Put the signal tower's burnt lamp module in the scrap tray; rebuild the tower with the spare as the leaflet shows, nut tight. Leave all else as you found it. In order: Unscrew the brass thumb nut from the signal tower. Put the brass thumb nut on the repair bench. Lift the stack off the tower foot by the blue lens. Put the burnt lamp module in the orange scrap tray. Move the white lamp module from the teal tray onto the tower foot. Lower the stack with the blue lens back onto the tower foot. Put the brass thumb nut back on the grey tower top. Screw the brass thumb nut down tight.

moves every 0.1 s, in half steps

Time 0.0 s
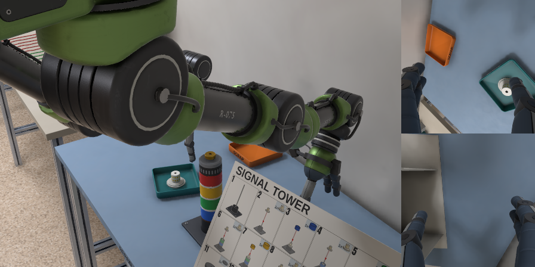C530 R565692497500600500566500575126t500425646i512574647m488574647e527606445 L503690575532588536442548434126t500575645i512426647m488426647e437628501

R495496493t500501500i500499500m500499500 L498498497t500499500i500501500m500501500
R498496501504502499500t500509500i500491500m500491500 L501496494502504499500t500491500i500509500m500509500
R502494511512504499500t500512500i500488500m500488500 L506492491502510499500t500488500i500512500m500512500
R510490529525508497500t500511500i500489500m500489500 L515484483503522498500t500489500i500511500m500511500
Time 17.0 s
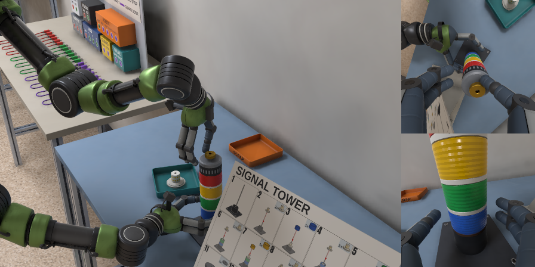C530 R503714521593508536536500407085t500448645i512551647m488551647e376681487 L498670522500600499564501577040t500527645i512470647m488470647e420643554

L546498504500626500500t500503500
L535498476500642498500t500505501
L497498459500648498500
L465498461498642498500
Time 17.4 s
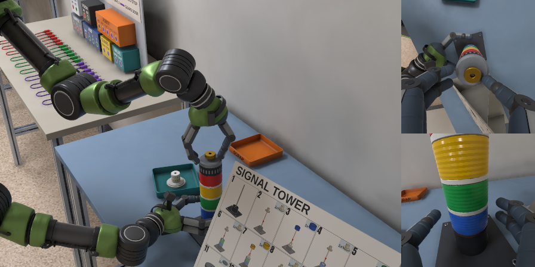C530 R503714522593509536536500407085t500448645i512551647m488551647e376681487 L503670520498600501598502518044t500531646i512470647m488470647e419648559

L455496490498604498500
L463496519496552497500t500501500
L487498524498486498500
L506500513498436500500
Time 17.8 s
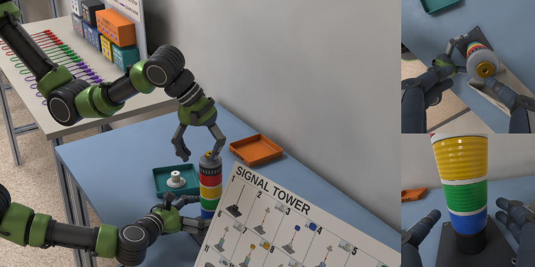C530 R503714521593508536536500407085t500448645i512551647m488551647e376681487 L498670519500600500598500482048t500535646i512470647m488470647e415654563

L515500508500404500500
L513500510500388500500t500496499
L501500510500384500500t500495499
L491498507502384500500t500494499
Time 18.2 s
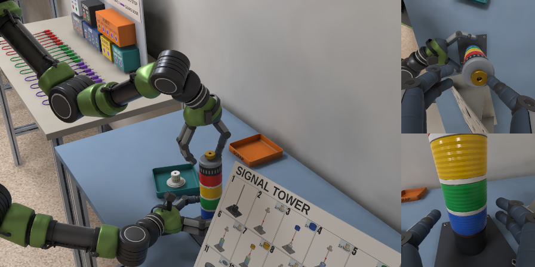C530 R504714521593509536536500407085t500448645i512551647m488551647e376681487 L501670520500600499591501541050t500536646i512470647m488470647e417649558

L483498494502384500500t500493499
L480498485502390500500t500492499
L478498499502420500500t500491499
L476498517t500490499
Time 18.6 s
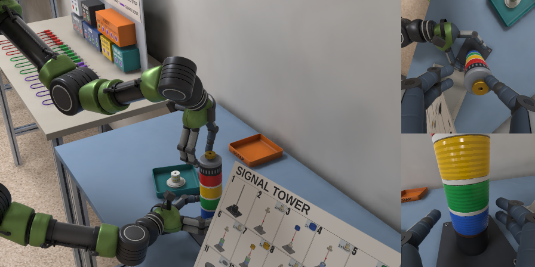C530 R503714522593508536536500407085t500448645i512551647m488551647e376681487 L498670520500600499556501583046t500533645i512470647m488470647e421641553

L481496524502482500500t500491499
R498498502 Lt500498500
Lt500503500
Lt500505501
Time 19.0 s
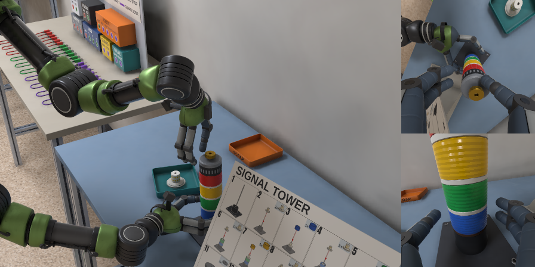C530 R503714521593508536536500407085t500448645i512551647m488551647e376681487 L496670522500600500552500585042t500529645i512470647m488470647e420643554

hold
hold
Lt500501500
Rt500505500i500496500m500496500 L501498504500508498500
R497498504498498500500i500495500m500495500 L523500509498548500500
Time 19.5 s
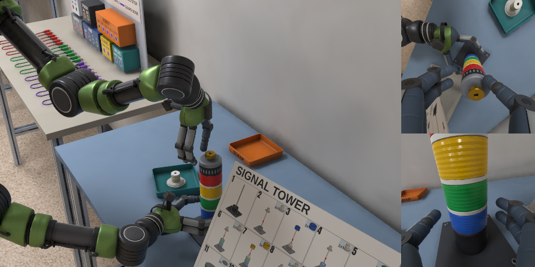C530 R503714521593508536536500407084t500449645i512550647m488550647e376681487 L496670522500600500553500585045t500532646i512470647m488470647e420643554

R497496504t500505500i500495500m500495500 L545500514498594500500
Rt500505500i500495500m500495500 L549500496500628500500
Rt500505500i500495500m500495500 L536498474498644498500
Rt500505500i500495500m500495500 L497498459498648498500
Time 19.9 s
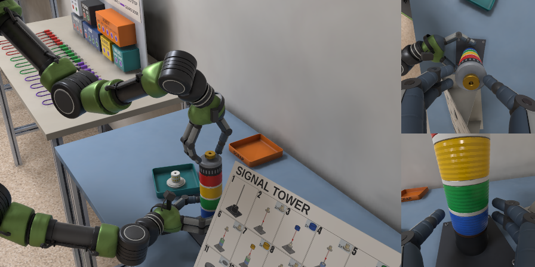C530 R503714522593509536537500407071t500455645i512544647m488544647e376681487 L503670521498600500592502539045t500532646i512470647m488470647e420646558

Rt500505500i500495500m500495500 L465496463499642496500
Rt500505500i500495500m500495500 L455496492499604496500
Rt500505500i500495500m500495500 L463496519499552496500
Rt500505500i500495500m500495500 L489498525498486500500
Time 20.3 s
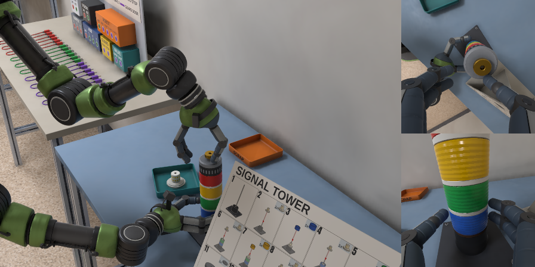C530 R503714522593509536537500407060t500461645i512538647m488538647e376681487 L498670518500600501597500477046t500532646i512470647m488470647e415654562

Rt500505500i500495500m500495500 L506498513498436500500
Rt500505500i500495500m500495500 L515500508500404502500
Rt500501500i500495500m500495500 L513500512500390500500t500496499
Rt500505499i500497499m500497499 L502500512500386500500t500495499
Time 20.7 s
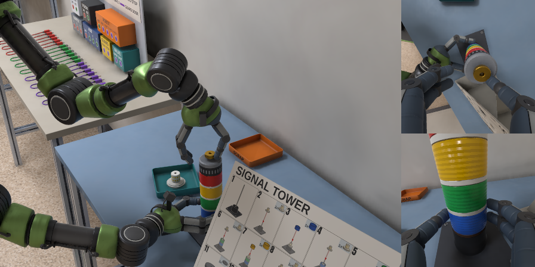C530 R503714521593509536536500407053t500464646i512534647m488534647e376681487 L500670519499600500598501518050t500537646i512470647m488470647e417650559

Rt500516496i500489498m500489498 L491498507502384500500t500493499
R496498503t500526493i500482496m500482496 L485498494502384500500t500492499
Rt500527492i500478495m500478495 L480498485502390498500t500491499
Rt500526492i500477495m500477495 L478498499502420498500t500490499
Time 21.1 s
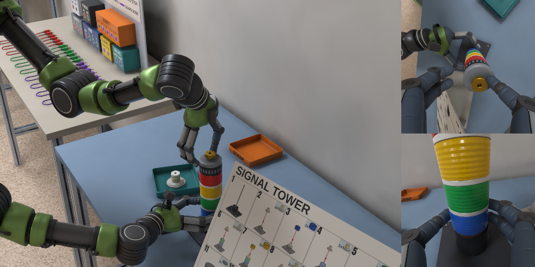C530 R503714522593509536536499407050t500468645i512534646m488534646e376681487 L500670520499600499573501568050t500537646i512470647m488470647e420643554

Ri500477494m500477494 L479496519502464500500
L506496531500530500500t500490499
L537498529500588500500t500496500
L546500504500628500500t500503500
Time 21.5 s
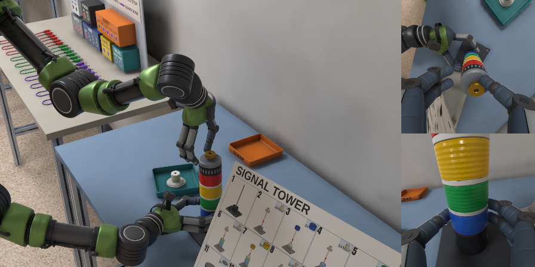C530 R503714522593509536537500407049t500468645i512534646m488534646e376681487 L499670522499600500570501572040t500526645i512470647m488470647e420644555

L535498476500644500500t500505501
L497498459498648498500
L465496463499642496500t500503500
L453496492497602496500
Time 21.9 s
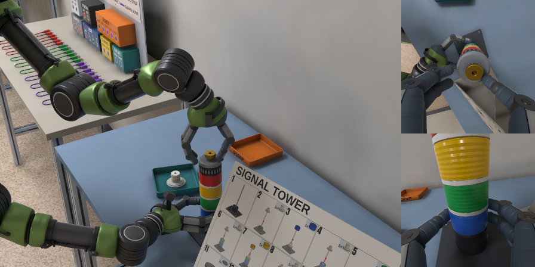C530 R503714522593509536537500407049t500468645i512534646m488534646e375681487 L503670518498600501600502508044t500531646i512470647m488470647e418650560

L463496519498550498500t500501500
L487498524498486500500
L506500513498436500500
L515500508500404500500
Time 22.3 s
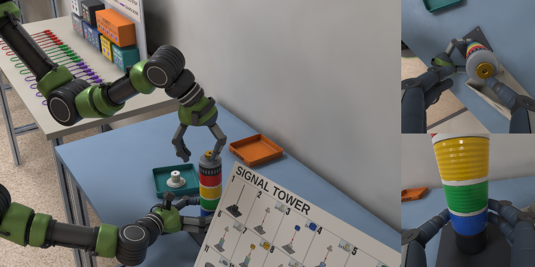C530 R503714522593509536536500407049t500468645i512534646m488534646e376681487 L498670519500600500598500482048t500535646i512470647m488470647e415653562

L513500510502390500500t500496499
L501500510502384500500t500495499
L491500505502384500500t500493499
L483498492502384500500
